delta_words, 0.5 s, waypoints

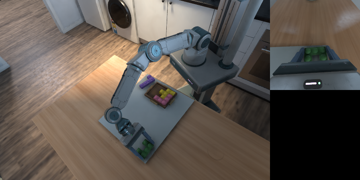R -37 748 216, 60 64 -49, -63 0 -77, 76. Base. Camera 783, -9 80 60, 99 12 0

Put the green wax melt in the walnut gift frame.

R up 30 close 10 B500500500
